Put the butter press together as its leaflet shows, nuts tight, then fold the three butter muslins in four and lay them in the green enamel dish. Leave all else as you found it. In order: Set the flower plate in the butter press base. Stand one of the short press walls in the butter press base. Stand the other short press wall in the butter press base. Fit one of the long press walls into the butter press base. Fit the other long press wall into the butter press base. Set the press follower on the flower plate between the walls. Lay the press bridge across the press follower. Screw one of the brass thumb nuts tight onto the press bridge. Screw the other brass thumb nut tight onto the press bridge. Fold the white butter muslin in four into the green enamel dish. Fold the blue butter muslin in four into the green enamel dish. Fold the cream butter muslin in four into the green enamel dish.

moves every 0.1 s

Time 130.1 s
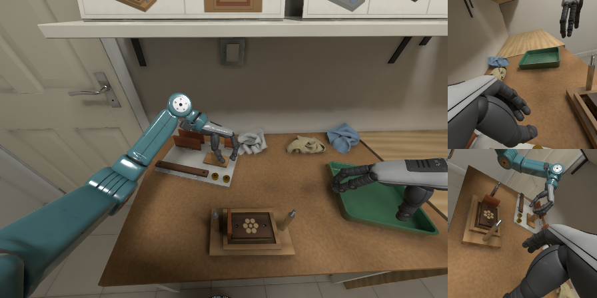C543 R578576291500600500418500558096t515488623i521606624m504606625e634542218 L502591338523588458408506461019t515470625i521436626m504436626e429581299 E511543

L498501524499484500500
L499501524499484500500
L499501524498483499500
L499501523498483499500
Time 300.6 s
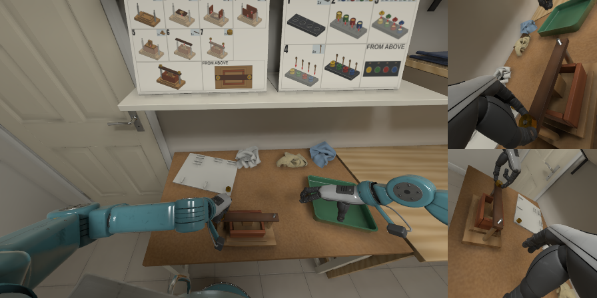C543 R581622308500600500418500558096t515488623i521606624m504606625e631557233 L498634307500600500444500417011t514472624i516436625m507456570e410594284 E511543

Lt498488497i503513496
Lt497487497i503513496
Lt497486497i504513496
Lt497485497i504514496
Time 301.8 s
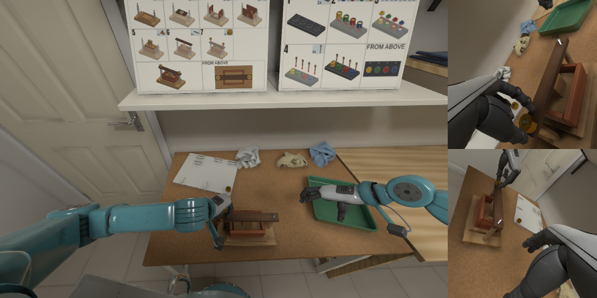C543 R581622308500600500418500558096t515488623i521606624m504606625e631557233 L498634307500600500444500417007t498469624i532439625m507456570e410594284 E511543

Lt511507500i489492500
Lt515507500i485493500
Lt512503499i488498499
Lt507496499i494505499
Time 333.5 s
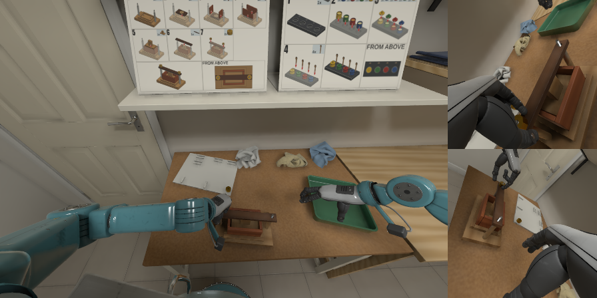C543 R581622308500600500418500558096t515488623i521606624m504606625e631557233 L498635307500600500444500417018t515477624i516431626m506456573e410594284 E511543

Lt501500500
Ri499500500m500490500 L500501500i499498500
Ri497500500m500466493
Ri495500500m501445471
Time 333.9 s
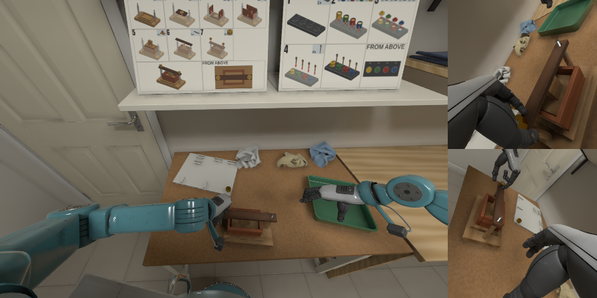C543 R581622308500600500418500558091t515488623i519606624m504582622e631557233 L498635307500600500444500417018t515476624i515431625m506456574e410594284 E511543

Ri495500500m502451457
Rm502473461 Li499498500
Rm501492479
Rm500498492
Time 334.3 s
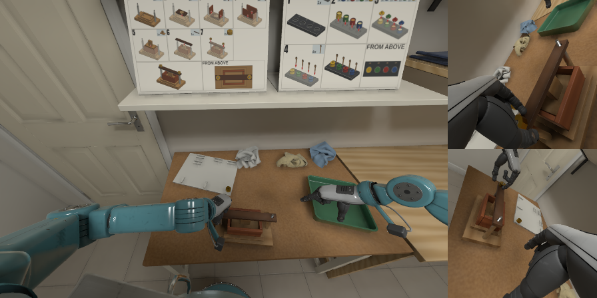C543 R581622308500600500418500558072t515488623i515605624m506544579e631557233 L498635307500600500444500417018t515476624i515430625m506456574e410594284 E511543

Rm500500495
Rm500500496 Li500498500
R499500501t500503501i500491502 Lt500504500i500494500
R494502504500499500500t500509502i500486502 Lt500506500i500491500
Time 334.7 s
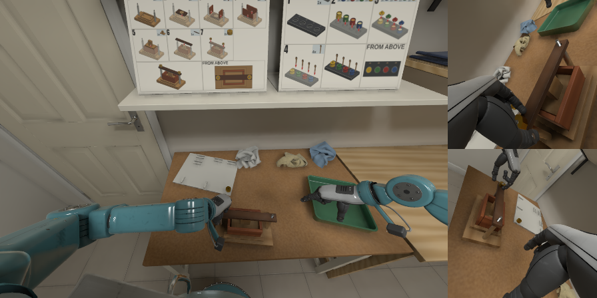C543 R581622308500600500418500558068t515489623i515600625m506544574e631557234 L498635307500600500444500417021t515478624i515428625m506456574e410594284 E511543

R487504508500498500500t500511501i500484501 L500500501i500490500
R479507513500497500500t500511501i500488500 L499500502
R473508517500495500500t500510500i500489500 L499500503
R469510520500494500500t500510500i500488500 L499500503i500502500
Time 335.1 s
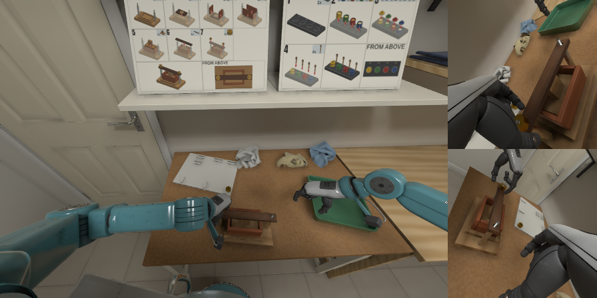C543 R571625314500600500415500553046t515503625i515583626m506544574e628562241 L497635308500600500444500417029t515482624i515420625m506456574e410594284 E511543

R466511521500494500500t500510500i500489500 L499500503i500504500
R464511522500495500500t500510500i500495500 L498500503
R464510523501495500500t500509500i500497500 L498499503
R465511522501494500500t500508500 L498499503
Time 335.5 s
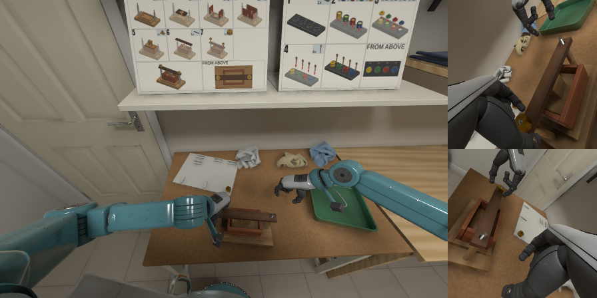C543 R556630324500600500411500545030t515515625i515575626m506544574e619569255 L497635309500600500444500417028t515482624i515423625m506456574e409593284 E511543

R465511522500494500500t500504499i500491498m500500499e473509531
R464511522500494500500t500500499i500499500m501500500 L499500502
R465510523501494500500t500503500i500498500 L499500503
R465511522501494500500t500502500i500504501m500500501 L498500503
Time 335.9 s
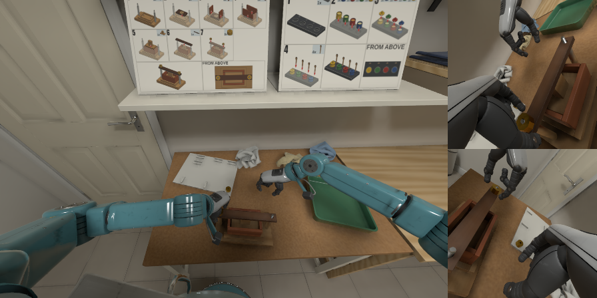C543 R541635333500600500407500537025t515518624i515572625m507544574e606573268 L496635310500600500444500417028t515482624i515423625m506456574e409593284 E511543

R465511522501494500500t500502500 L499499503
R465511522500494499500 L499499503
R466510521500495499500 L499499503
R470509519501496500500 L498500502
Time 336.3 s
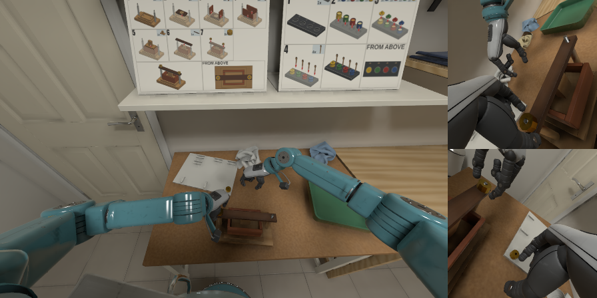C543 R526639342500600499404501529025t515519624i515575626m506544574e588576278 L495634311500600500444500417028t515482624i515423625m506456574e408592284 E511543

R476508515501496500500 L499500502
R482506511501497500500
R487503508500498500500 L500499501
R494501505
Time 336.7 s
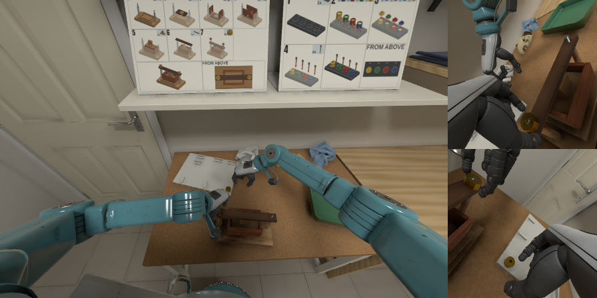C543 R519642347500600499403500525025t515519624i515575626m506544574e576576283 L495634312500600500444500417028t515482624i515423625m506456574e408592285 E511543

L499500500
R500500500
hold
L500500500
Re505500501 L500499500e500502502
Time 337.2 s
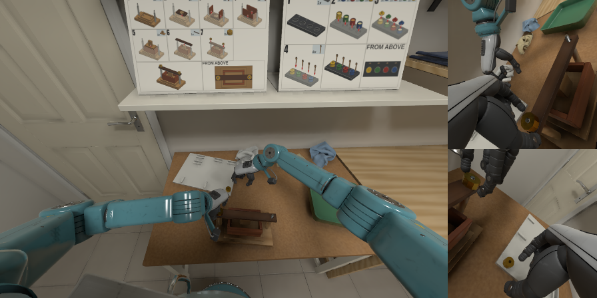C543 R519642347500600500403500525025t515519624i515575626m506544574e575576283 L495634312500600500444500417028t515482624i515423625m506456574e408592285 E511543

R500499500e508503502 Le501506504
Re510507503 Le501509506
Re512509503 Le501512507
Re513511503 Le503515508
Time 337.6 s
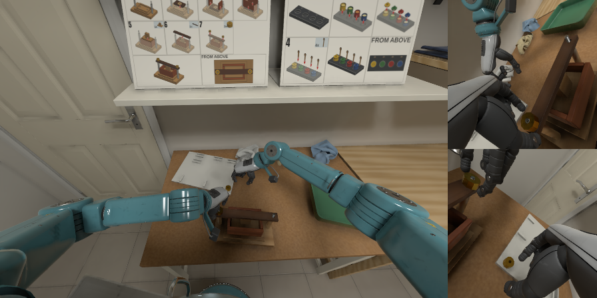C543 R519636345500600500403500525025t515519624i515575626m506544574e579573283 L495629310500600500444500417028t515482624i515423625m506456574e408590285 E511543

Re512512504 Le503515509
Re511512504 Le503515509
R500500500e510510504 Le503514509
Re508509503 L500501500e503512508
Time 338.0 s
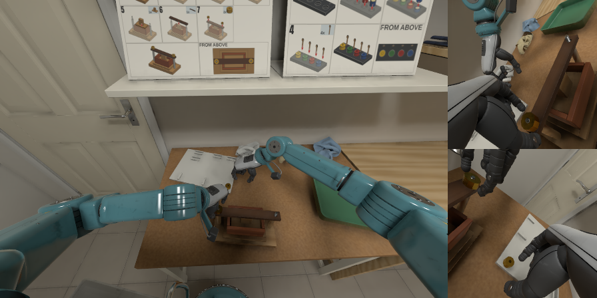C543 R518628343500600500403500525025t515519624i515575626m506544574e583570282 L494621308500600500444500417028t515482624i515423625m506456574e408589287 E511543

Le503509505
R500500500
hold
hold
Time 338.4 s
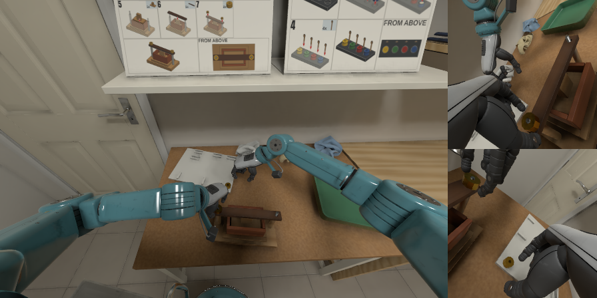C543 R518626342500600500403500525025t515519624i515575626m506544574e584570283 L494619307500600500444500417028t515482624i515423625m506456574e409589287 E511543

hold
hold
hold
R498503501
R496505502
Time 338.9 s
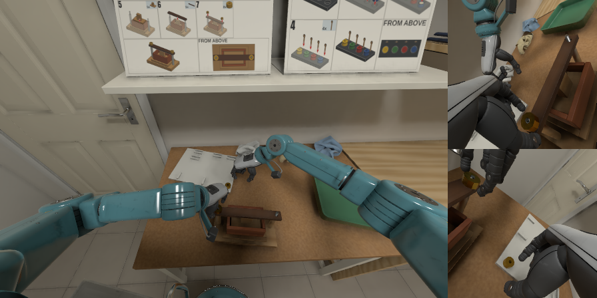C543 R518627343500600500403500525025t515519624i515575626m506544574e583570283 L494619307500600500444500417028t515482624i515423625m506456574e409589287 E511543

R493507503
R490509504
R488512505
R488513506
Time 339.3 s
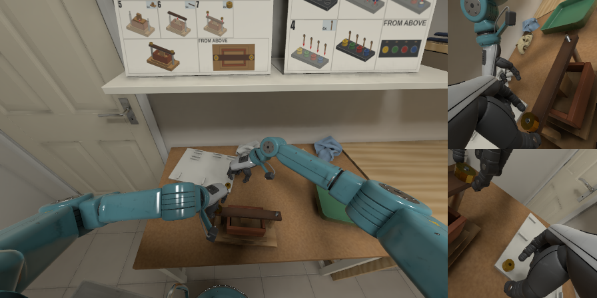C543 R514632345500600499403501525025t515519624i515575626m506544574e578572284 L494619307500600500444500417028t515482624i515423625m506456574e409589287 E511543

R488512506501500500500
R487512506
R487513506
R487513506
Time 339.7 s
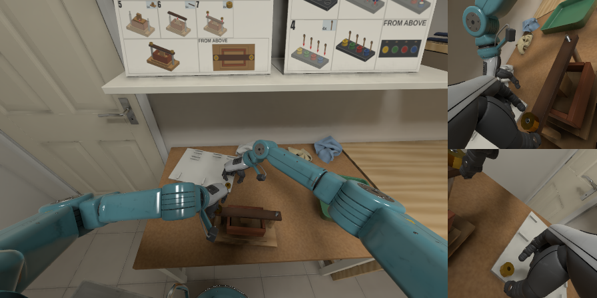C543 R508637347500600500403500525025t515519624i515575626m506544574e570573285 L494619307500600500444500417028t515482624i515423625m506456574e409589287 E511543

R488513505
R489514505
R492516504
R495517502e482500501
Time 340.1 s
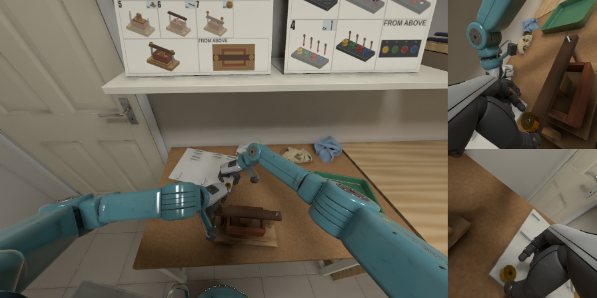C543 R504643349500600500403500525025t515519624i515575626m506544574e559574285 L494619307500600500444500417028t515482624i515423625m506456574e409589287 E511543

R498516501e485500501
R500513502
R500510500
R500508499
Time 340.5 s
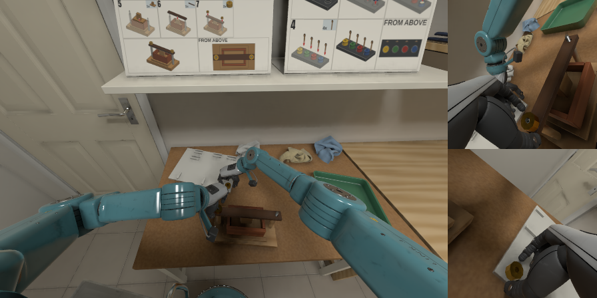C543 R504648349500600500403500525025t515519624i515575626m506544574e553574285 L494619307500600500444500417028t515482624i515423625m506456574e409589287 E511543

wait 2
R501501500
hold
Rt500502500i500497500 Lt500498500i500502500
Rt500505500i500495500 Lt500496500i500504500
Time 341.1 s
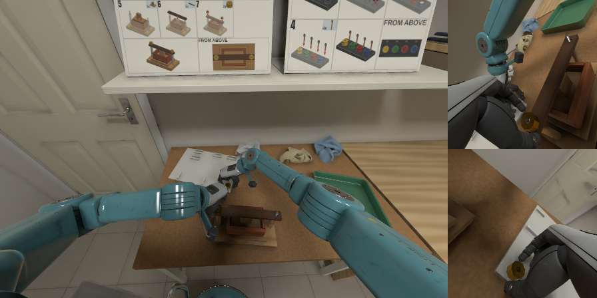C543 R504649349500600500403500525024t515520624i515574626m506544574e553575285 L494619307500600500444500417026t515482624i515424625m506456574e409589287 E511543

Ri500494500 Lt500496500i500504500
R500500500500500500500t500504500i500494500 Lt500496500i500504500
Rt500504500i500494499 Lt500496500i500504500
Ri500494499 Li500504500
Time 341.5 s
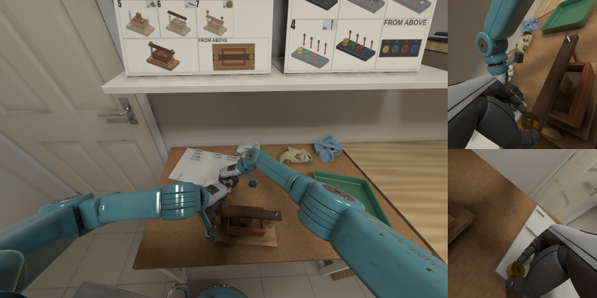C543 R504649349500600500403500525015t516525624i516567625m506544574e553575285 L494619307500600500444500417019t515477624i515429625m506456574e409589287 E511543

Rt500504500i500494500 Lt500496500i500504500
R500500500t499500500i499500500 Lt500496500i500504500
Rt500507498i501494498m500500498 Lt500496500i500504500
Rt501514496i502488496m500500497 Lt500501500i500504500
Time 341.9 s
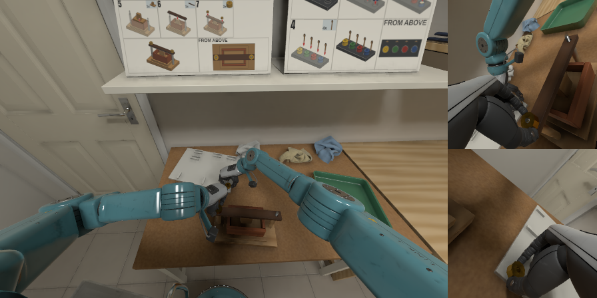C543 R504649349500600500403500525013t515527624i515565625m506544574e553575285 L494619307500600500444500417014t515474624i516433625m506456574e409589287 E511543

Rt502518495i503484495m500500497 Li500504500
Ri502484495m500500497 Lt500499500i499500500
Rt501514497i501486496m500500497 Lt500493499i500505499m500500499
Rt501508498i501491498m500500497 Lt501490498i501507498m500500497
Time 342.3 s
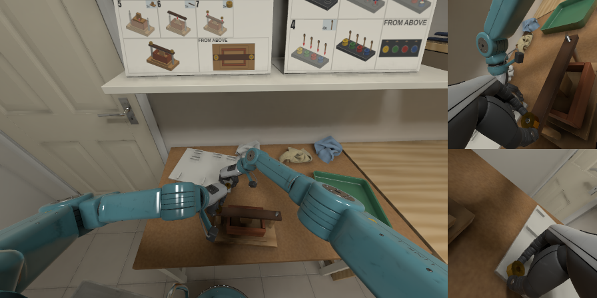C543 R504649349500600500403500525012t515528624i515565625m506544570e553575285 L494619307500600500444500417013t515474624i515435625m506456574e409589287 E511543

Rt501506499i501493499m500500497
Rm500500497 Lt501491498i501508498m500500497
Ri501493498m500500497 Lm500500497
Rm500500497 Lt501491498i501508498m500500497
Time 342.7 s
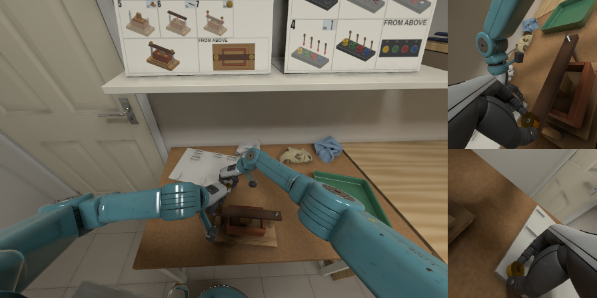C543 R504649349500600500403500525013t516527624i516565625m506544566e553575285 L494619307500600500444500417012t515473624i515435625m506456570e409589287 E511543

Lt501490498m500500497
Rt500508498m500501498 Li501509498m500500497
Lt501489498m500500497
Li501510497m500500497
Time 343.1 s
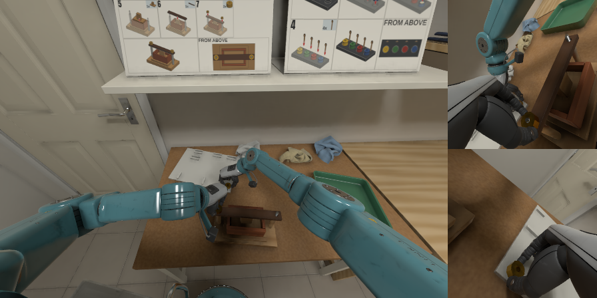C543 R504649349500600500403500525013t515527624i516565625m506545564e553575285 L494619307500600500444500417012t515473624i515435625m506456566e409589287 E511543

Lt501489497m500500497
Lt501488497i502510497
Lm500499498
Li502511497
Lt502487497
hold
Li502512497
Lt502485496i502513496
Lt502484495i502515495
Lt502482495i502516495
Lt502481494i503517494
R500499501
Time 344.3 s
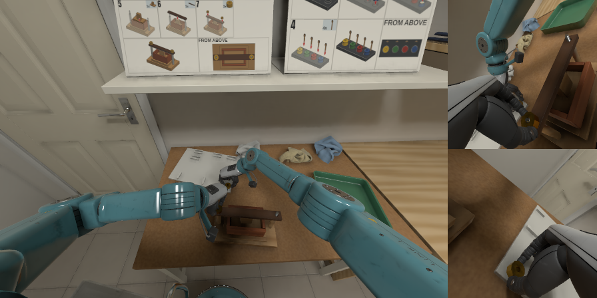C543 R504649349500600500403500525013t515527624i516565625m506545564e553575285 L494619307500600500444500417012t515472624i515436625m506455563e409589287 E511543

R500494501
R500486500t502507498m500500499
R502478499
R504471498500501500500e532489505
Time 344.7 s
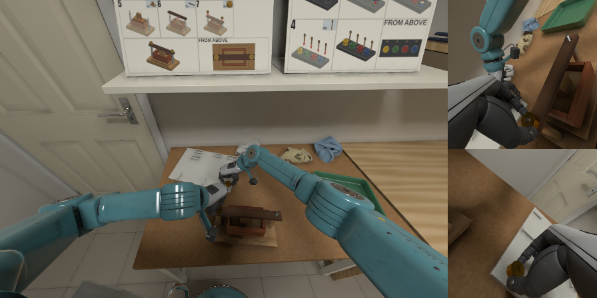C543 R504643349500600500403500525013t516527624i516565625m506545563e559574285 L494619307500600500444500417012t515472624i516436625m506455563e409589287 E511543

R509467495500502500500t501509498i501491498e539486504
R515467490499503501500t501511497i501490497e543486500
R520469487499504501500t501513497i502488497e545487497
R523471485500505500500t501515496i502486496
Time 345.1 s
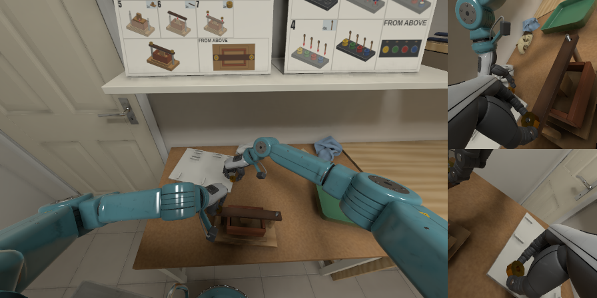C543 R510630346500600500404500530013t516527624i515565625m506545563e577568286 L494619307500600500444500417012t515472624i516436625m506455563e409589287 E511543

R523472485500505500500t501516496i502484495
R524472485499505500500t501517496i502483495
R524473484499505500500
R524474483499505501500
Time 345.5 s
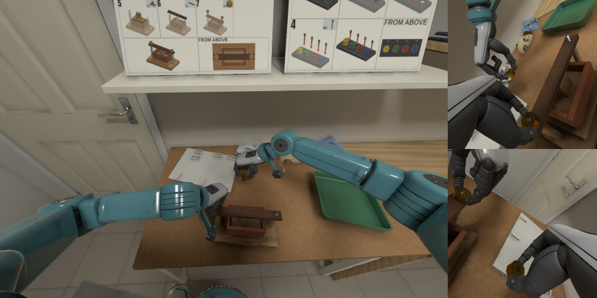C543 R520618339500600501407500537012t516528624i515565625m506545563e593562282 L494619307500600500444500417012t515472624i516436625m506455563e409589287 E511543

R523477479499505501500
R523480476500506500500
R522485472500506500500
R521490469499506500500e529490477
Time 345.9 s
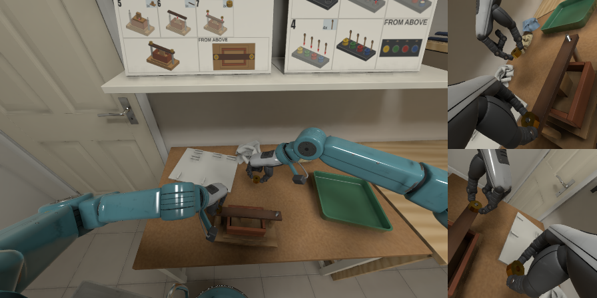C543 R530609329500600501411499545012t516528624i515565625m506545563e607557273 L494619307500600500444500417012t515472624i516436625m506455563e409589287 E511543

R519495466499506500500e527492475
R517499465500507500500e525495473
R516501464500507500500
R516501465499506500500
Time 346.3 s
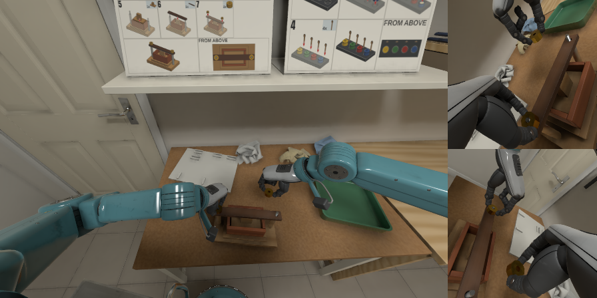C543 R538608314500600501416499554012t516528624i515565625m506545563e618555262 L494619307500600500444500417012t515472624i516436625m506455563e409589287 E511543

R513506471499504500500
R510511479 Lt503482495i502516495
R507513487500501500500
R504512492
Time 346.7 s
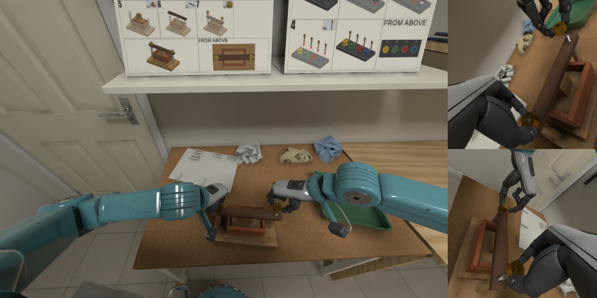C543 R542612305500600501418499557012t516528624i515565625m506545563e623556253 L494619307500600500444500417012t515472624i515436625m506455563e409589287 E511543

R502507496
hold
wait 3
R500500500
R500501500
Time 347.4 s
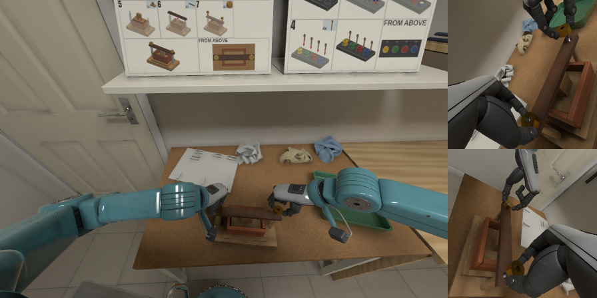C543 R543614304500600501418499558012t516528624i515565625m506545563e624557252 L494619307500600500444500417012t515472624i515436625m506455563e409589287 E511543

R500502500
R501502500
hold
R501502500t500516495i503483494
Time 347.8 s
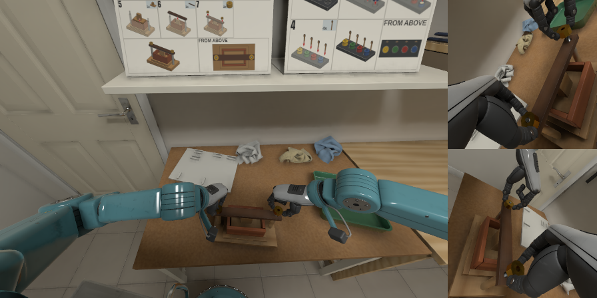C543 R543615304500600501418499558012t516528624i515565625m506545563e624557252 L494619307500600500444500417012t515472624i515436625m506455563e409589287 E511543

hold
R500502499
R500502499
R500502500
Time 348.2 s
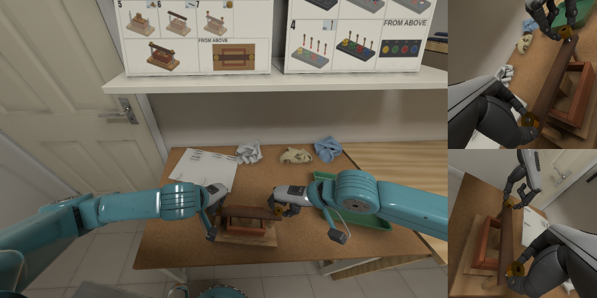C543 R543616303500600501418499558012t514527624i516564625m506545563e624558252 L494619307500600500444500417012t515472624i515436625m506455563e409589287 E511543

R500502500
R500502500
R500502500
R501502500
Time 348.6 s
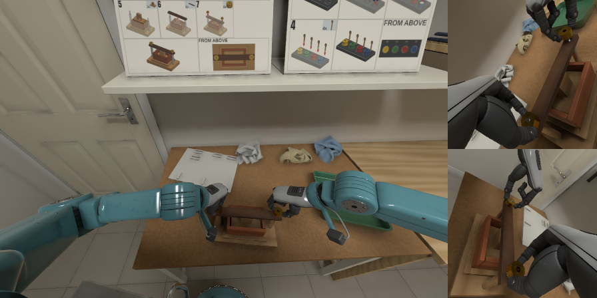C543 R543617303500600501418499558012t514527624i516564625m506545563e624558252 L494619307500600500444500417012t515472624i515436625m506455563e409589287 E511543

R501502500
R501502500t503517495i502485495
R500502500
R500502500
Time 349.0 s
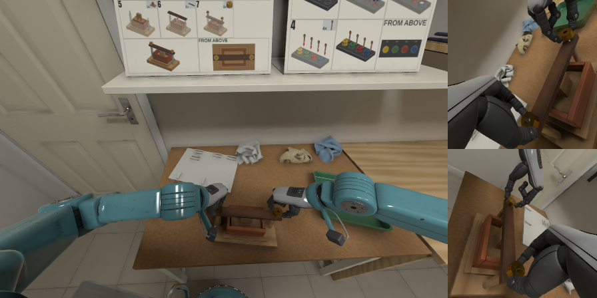C543 R543617303500600501418499558012t515527624i515564625m506545563e624559252 L494619307500600500444500417012t515472624i515436625m506455563e409589287 E511543

R500502500
R500502500
R500502500
R500502500
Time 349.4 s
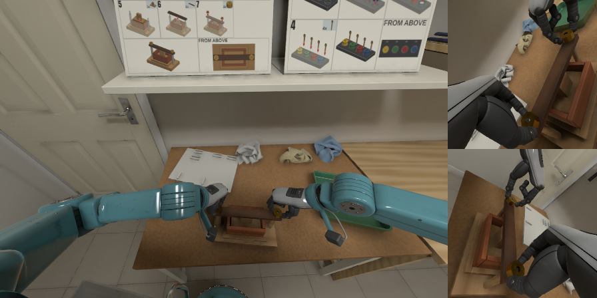C543 R543618303500600501418499558012t515528624i515564625m506545563e623559252 L494619307500600500444500417012t515472624i515436625m506455563e409589287 E511543

hold
R500500500 L500500500
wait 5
Lt503481494i503517494
L500502500t504473490i504524490
L500504500t504472490i504525490
L501505500t504471489i505526490
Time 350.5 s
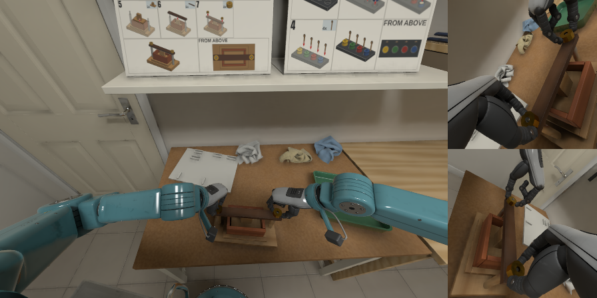C543 R543618304500600501418499558012t515528624i515564625m506545563e623559252 L494620308500600500444501417011t515472624i515436625m506455563e408589287 E511543

L501506500
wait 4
L500504500
hold
L501505500
hold
hold
Rt501507498i501493498m500500501
Rt500498500i500502500m500500502
Rt500495500i501505500m500500503
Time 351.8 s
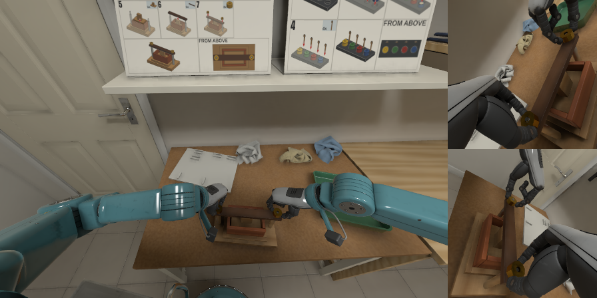C543 R543618304500600501418499558015t515526624i515566625m506545564e623559252 L494620308501600500444501417011t515471624i515437625m506455563e409589287 E511543

Rt495497500i505503500
Rt489501500i511499500m500500502
R501500501t484506500i514494500m500500502
Rt487508500i512493500
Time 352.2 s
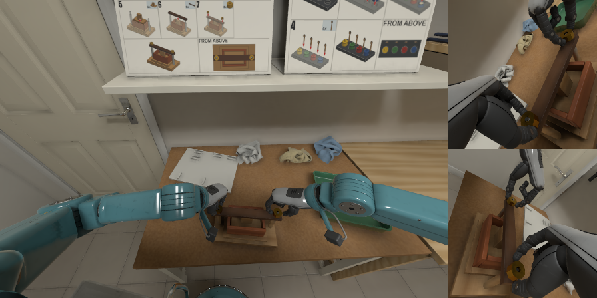C543 R543618304500600501418499558013t502527624i528565625m506545567e623559252 L494620308501600500444501417011t515471624i515437625m506455563e409589287 E511543

Rt495509500i505492499m500500502
Rt504510499i498491498
Rt509511499i494489497
Rt509506500i494492498
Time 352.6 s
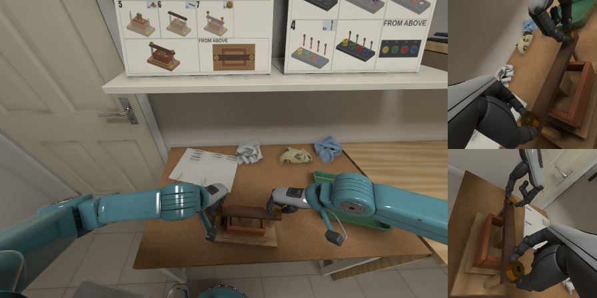C543 R543618304500600501418499558002t501535624i530558624m506545568e624559252 L494620308501600500444501417011t515471624i515437625m506455563e409589287 E511543

Rt508505500
Rt509505499i494493497m500500501
Rt510505499i494493497
Rt510506498i493493497
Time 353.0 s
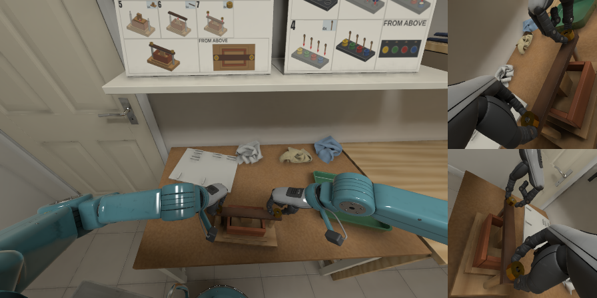C543 R543618304500600501418499557006t505532625i526561625m506545569e624559252 L494620308501600500444501417011t515471624i515437625m506455563e409589287 E511543

Rt511506498i493493497
Rt511508498i493492497
Rt510509497i494491497
Rt509510497
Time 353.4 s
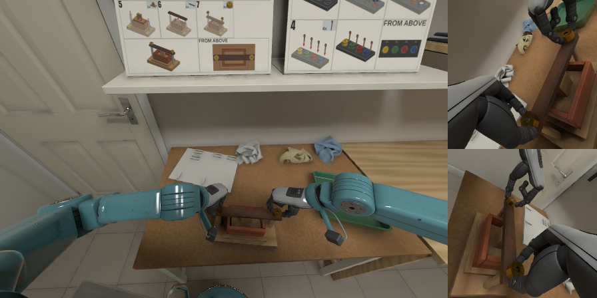C543 R543618304500600501418499557012t513528625i517564625m506545569e624559252 L494620308501600500444501417011t515471624i515437625m506455563e409589287 E511543

Rt503499499i497501499
Rt502497500i499503500
Rt501496500i500505500
Rt498497500i503503500
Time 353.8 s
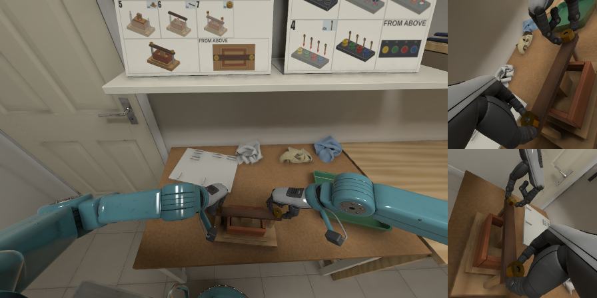C543 R543618304500600501418499558017t515525624i516568625m506545569e624559252 L494620308501600500444501417011t515471624i515437625m506455563e409589287 E511543

Rt491499500i508500500
Rt485504500i513496500
Rt485507500i513493500
Rt492509499i508492499
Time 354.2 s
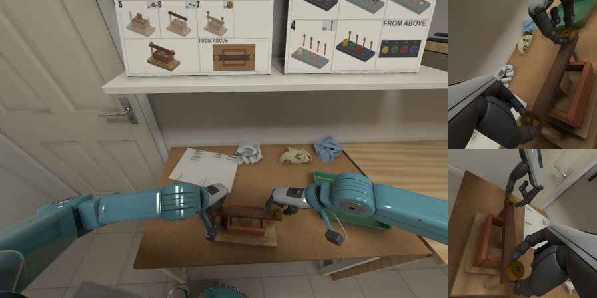C543 R543618304500600501418499558011t499528625i530564625m506545569e624559252 L494620308501600500444501417011t515471624i515437625m506455563e409589287 E511543

Rt501510500i501491499
Rt507511499i495489498
Rt508510499i493489497
Rt509506500i494492498
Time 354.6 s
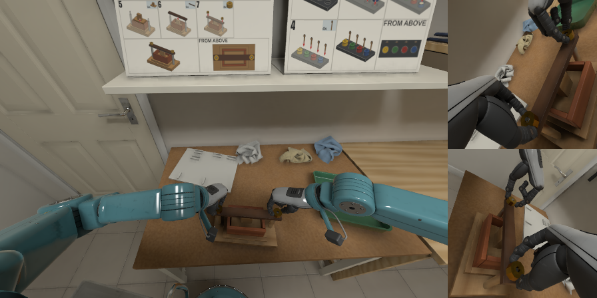C543 R543618304500600501418499558003t501534624i529559625m506545569e624559252 L494620308501600500444501417011t515471624i515437625m506455563e409589287 E511543

Rt509505499i494493497
Rt510505499i494493497
Rt511506498i494493496
Rt511506498i493493497
